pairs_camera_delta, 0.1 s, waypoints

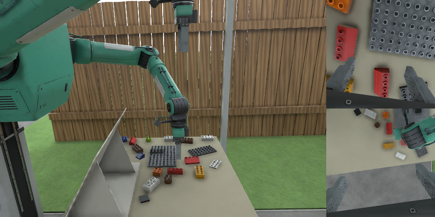R 65 -198 710, 3 96 29, 0 -29 96, 110. L 68 190 954, 3 96 29, 6 -30 95, 79. Base. Camera 521, -4 -96 -29

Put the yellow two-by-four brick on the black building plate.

R: position x=+0 y=+0 z=+0 rotation rx=+0.1 ry=+0.0 rz=-0.1 | L: position x=+75 y=+25 z=-76 rotation rx=+0.0 ry=-1.3 rz=-0.8 | base forward=+0 left=+1 turn_left=+0.0
